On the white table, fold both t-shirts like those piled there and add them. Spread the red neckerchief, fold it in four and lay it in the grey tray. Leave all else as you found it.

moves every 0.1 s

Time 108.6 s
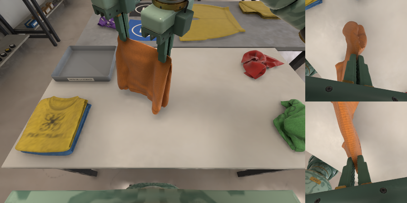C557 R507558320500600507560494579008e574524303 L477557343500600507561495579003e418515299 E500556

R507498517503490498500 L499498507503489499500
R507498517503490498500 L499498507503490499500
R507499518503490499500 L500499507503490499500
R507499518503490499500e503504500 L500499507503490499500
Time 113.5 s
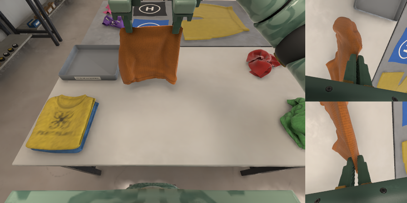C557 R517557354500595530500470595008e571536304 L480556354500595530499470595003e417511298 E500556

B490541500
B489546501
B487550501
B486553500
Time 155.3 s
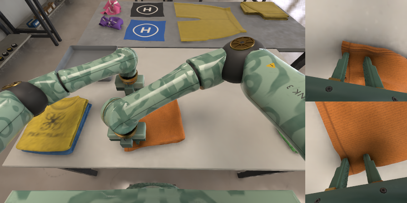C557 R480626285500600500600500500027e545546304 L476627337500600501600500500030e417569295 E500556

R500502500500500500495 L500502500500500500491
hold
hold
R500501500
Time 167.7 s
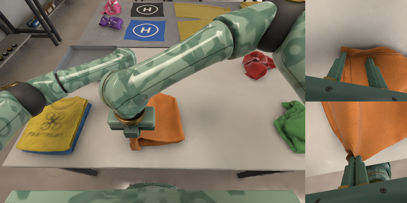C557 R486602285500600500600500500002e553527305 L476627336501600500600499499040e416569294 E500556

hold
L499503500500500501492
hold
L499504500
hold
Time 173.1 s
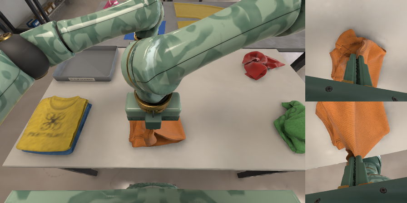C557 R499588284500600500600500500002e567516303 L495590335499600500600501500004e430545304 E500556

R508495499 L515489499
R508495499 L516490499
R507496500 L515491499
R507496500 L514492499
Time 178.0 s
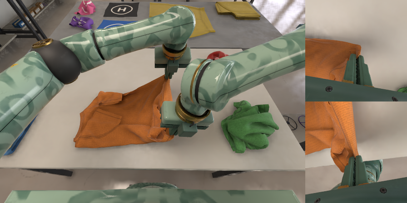C557 R514596283485599500599515501002e591527298 L515596340500598519600500500004e447547304 E500556

R512516499500500504500 L511515504505500500500
R511516498500500504500 L511516504505500500500
R511517498500500503500 L511517504505500499500
R511518498500500503500 L511517503506500499500
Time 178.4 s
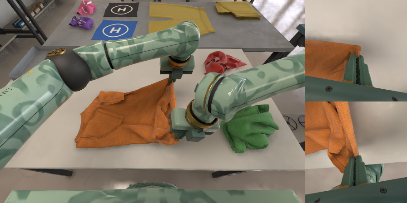C557 R519603282480598500598520501002e599535294 L519603342500597526600500500004e451552302 E500556

R510518499500500504500 L510518503506500500500
R510517499500500504500 L510517504505500500500
R511517499500500503500 L511517503505500500500
R511516499500501503500 L510516503505500500500
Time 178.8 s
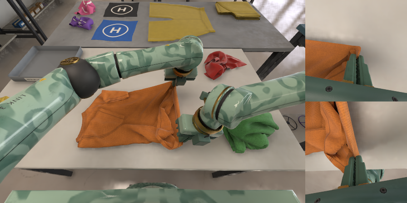C557 R524611282476597500597524501002e607543289 L524610343500594533600500501004e456556300 E500556

R511515499501500504500 L510516502504500500500
R511515499501500504500 L510515502503500500500
R510514499500500503500 L510514502503500500500
R510513499500500503500 L510513501503500499500
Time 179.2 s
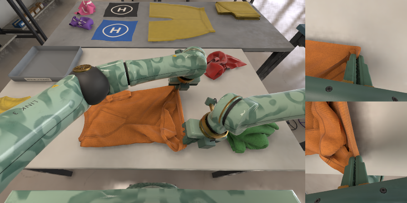C557 R528617282471596500596529500002e614548281 L528617344499593536600501501004e461559298 E500556

R509513499500500503500 L509512501503501499500
R509512499500500503500 L509512500503501500500
R509511499500500503500 L509512500503500500500
R508510499 L508510500
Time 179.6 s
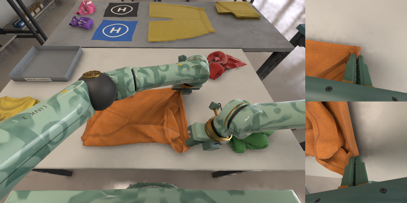C557 R532623281467594500594533501002e619551275 L532622345500592540600500500004e465562296 E500556

R505506499500500501500 L504505500
hold
hold
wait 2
L500500500501500500500
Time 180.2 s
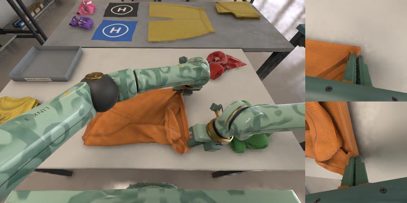C557 R533624281466594500594534501002e621552273 L533623345500592540600500500004e467562295 E500556

hold
R500499499500500500520 L500499500500500500519
L500499500
hold
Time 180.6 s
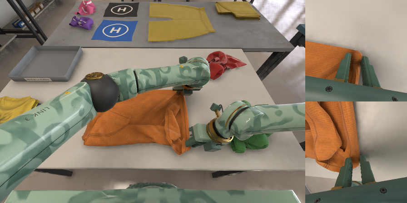C557 R533623281466594500594534501022e621552273 L533623345500591540600500500023e467562295 E500556

R500500500
hold
hold
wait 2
R500498500500500500504 L500498499500500500504
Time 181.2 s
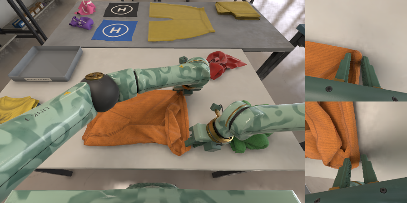C557 R533624281466594500594534501024e621552273 L533623345500591540600500500023e467562295 E500556

R501490500500500499500 L502489498498500500500
R503482500500500497504 L504479497497500500506
R505479500500500496500 L503474497496500500500
R505481501500500496500 L501476497495499500500
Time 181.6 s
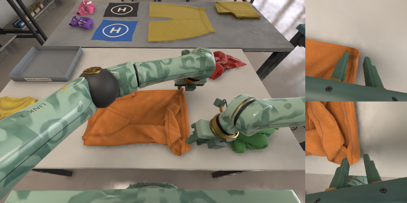C557 R534618282469595500595531500030e621548274 L534616344500593537600500500031e467559296 E500556

R504484501500497496500 L498480498495496499500
R504487502501493496503 L496482498496492498503
R504488503502491496500 L490484497496489497500
R504488503502490497500 L486484497496488497500
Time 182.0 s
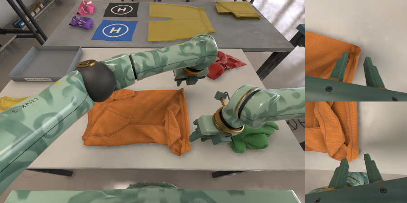C557 R536611283475597499596525510033e620543275 L531608343499595530599497513034e466555298 E500556

R504488504502490497500 L480484496495488497500
R504489505502490496504 L476484495495487498504
R503490507502490496500 L471485495495487498500
R503490508502489496500 L467486495495487498500
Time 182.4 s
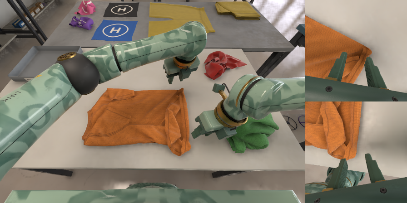C557 R538607285479598499595520524037e620539277 L522602341498597524596495529038e456553301 E500556

R503491508502489496500 L464488493495487497500
R503492508502488496504 L461488493494486497504
R503492509502488496500 L460490493494486497500
R503492510502488496500 L459492492494486497500
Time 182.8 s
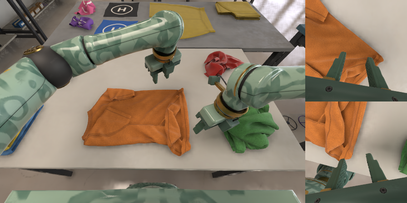C557 R539603289485599499590514542041e618536279 L505597338499599516587493549042e440551304 E500556

R504493509502488496500 L460494492494485498500
R504494509502488496503 L461495492494485498500
R504495509502488497500 L462498493495486498500
R504495509502488497500 L463500493497487498503
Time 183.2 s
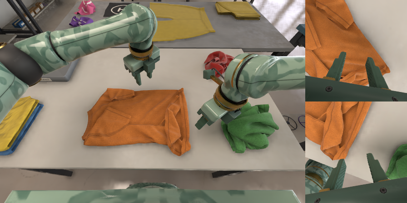C557 R541601293490600499581509558044e617534280 L489595335500600510575494566042e424549303 E500556

R505496509502488498500 L464500493498488499500
R505496508501487499500 L464500493498489500500
R505496508501487499500 L464500493498489500500
R505496508501487498500 L463501494498488500500
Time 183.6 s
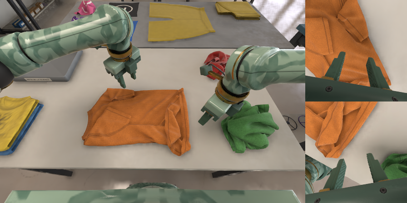C557 R543599297492600499569506572044e617533280 L474595333500600508562494578045e410547299 E500556

R505496508501487498500 L463500494498488500500
R505496509501487499500 L464500493498489500500
R505497509500488499500 L464499493499489500500
R506497508500488499500 L464500493499489500500
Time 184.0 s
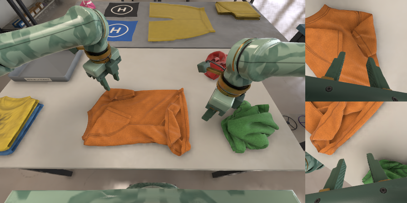C557 R545598301494600499555505584044e617533280 L458595330499600506549495587045e397546293 E500556

R505497508501487499500 L464500493498489500500
R505497508501488499500 L464500493498489500500
R506498509501488498500 L465499493499489500500
R506498508501488498500 L465499493499490499500
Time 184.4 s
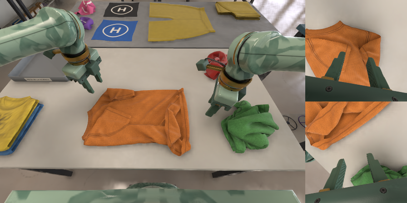C557 R548597305496600499538503592044e617533280 L444595327499600504534496594045e386544285 E500556

R505498508501489499500 L466500493499490499500
R505498508501489499500 L467500493499490500500
R506498508501489499500 L468500493499490500500
R506498508500490499500 L468500494498491500500
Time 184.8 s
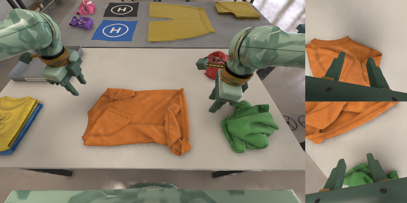C557 R550596308497600499523502597044e617534279 L430595324500600503520497598045e377543275 E500556

R505498507500490499500 L469500494498491500500
R505499507501490499500 L469500494499491500500
R505499507501491499500 L470499494500492500500
R505499507501491499500 L471499494499492500500
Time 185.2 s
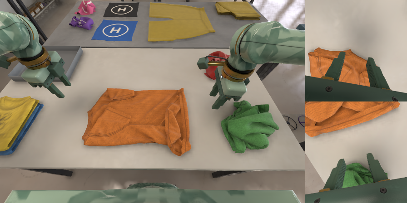C557 R552596312498600499509501600044e618534279 L417595322500600501508499600045e371542267 E500556

R505499506501491499500 L473499494499492500500
R504500505501492499500 L476500495499493500500
R503500503 L485500496
hold
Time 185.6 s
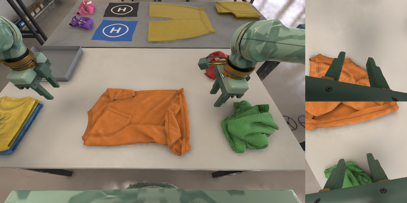C557 R554596313499600500500500600044e618535279 L409596320500600500500500600045e368542261 E500556

hold
hold
B500503500
B500514500
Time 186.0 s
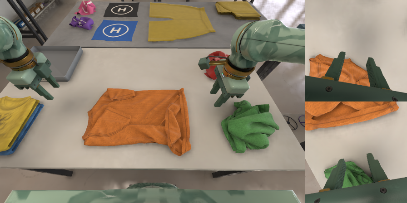C557 R554596313499600500500500600044e617535279 L408595320500600500500500600045e367541261 E500556

B499526499
B499534499
B499534500
B499526500
